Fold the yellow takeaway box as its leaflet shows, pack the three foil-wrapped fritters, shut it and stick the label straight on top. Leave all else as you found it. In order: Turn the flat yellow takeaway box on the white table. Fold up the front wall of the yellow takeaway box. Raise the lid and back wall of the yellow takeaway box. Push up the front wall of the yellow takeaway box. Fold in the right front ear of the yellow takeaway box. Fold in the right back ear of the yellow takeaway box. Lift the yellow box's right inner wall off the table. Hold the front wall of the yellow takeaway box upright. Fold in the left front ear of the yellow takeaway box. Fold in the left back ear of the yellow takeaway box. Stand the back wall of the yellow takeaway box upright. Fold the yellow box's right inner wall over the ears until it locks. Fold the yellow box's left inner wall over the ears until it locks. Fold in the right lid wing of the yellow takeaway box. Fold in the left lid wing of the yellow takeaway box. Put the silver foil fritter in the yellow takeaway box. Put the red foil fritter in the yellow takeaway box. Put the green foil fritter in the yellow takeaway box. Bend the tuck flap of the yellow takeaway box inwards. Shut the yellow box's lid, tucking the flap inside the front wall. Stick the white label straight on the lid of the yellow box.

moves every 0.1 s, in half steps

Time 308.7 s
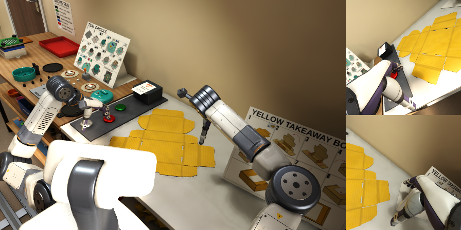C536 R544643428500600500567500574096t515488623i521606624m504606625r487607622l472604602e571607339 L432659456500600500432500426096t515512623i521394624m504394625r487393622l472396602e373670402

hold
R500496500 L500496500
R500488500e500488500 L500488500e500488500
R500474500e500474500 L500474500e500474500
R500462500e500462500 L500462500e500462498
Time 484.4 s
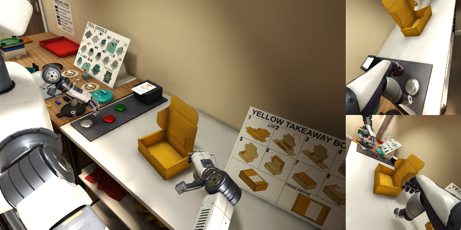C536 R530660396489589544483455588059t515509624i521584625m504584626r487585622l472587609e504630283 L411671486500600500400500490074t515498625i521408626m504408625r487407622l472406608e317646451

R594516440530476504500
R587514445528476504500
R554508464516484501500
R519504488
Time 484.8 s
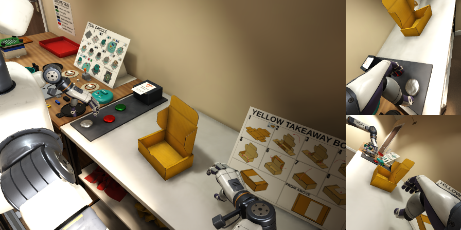C536 R544662386481581556474441577059t515509624i521584625m504584626r487585622l472587609e503638288 L412671486500600500400500490075t515498624i521408626m504408625r487407622l472406608e317646451

R500500500500498500500
hold
hold
hold
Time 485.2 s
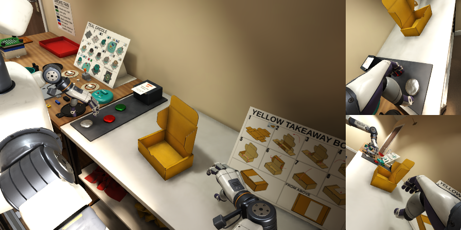C536 R544662387481581556474441577059t515509624i521584625m504584626r487585622l472587609e504638288 L411671486500600500400500490075t515498624i521408626m504408625r487407622l472406608e317646451

hold
R498500502 L498500500
hold
R498500500
L500498498
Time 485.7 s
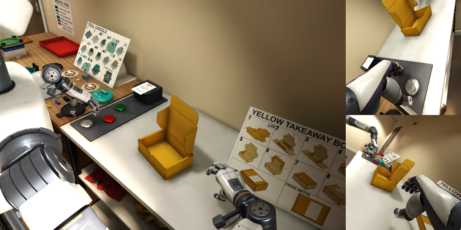C536 R544662387481581555474441577059t515509624i521584625m504584626r487585622l472587609e503638288 L411671486500600500400500490075t515498624i521408626m504408625r487407622l472406608e317646451

hold
L500500500
L502512502
L504534503
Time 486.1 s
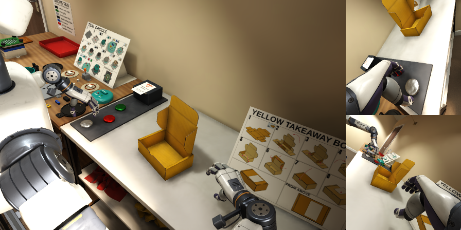C536 R544661387481581555474441577059t515509624i521584625m504584626r487585622l472587609e503638288 L411672486500600500400500491075t515498624i521408626m504408625r487407622l472406608e317646451

L506546501
L502544500
L500538500
L500538500
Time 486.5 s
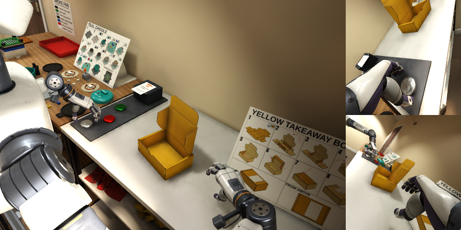C536 R544662387481581555474441577059t515509624i521584625m504584626r487585622l472587609e503638288 L412680486500600500400500490075t515498624i521408626m504408625r487407622l472406608e318648448

L500530500
hold
L500504500
hold
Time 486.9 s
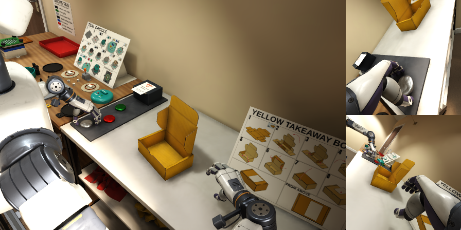C536 R544661387481581555474441577059t515509624i521584625m504584626r487585622l472587609e503638288 L412684486500600500400500490075t515498624i521408626m504408625r487407622l472406608e318648447

hold
Lt500494500i500504500m500505500r500504500l500505501
hold
Lt500494500i500504500r500504500l500506501
Lt500495500i500504500m500505500r500505500l500507500
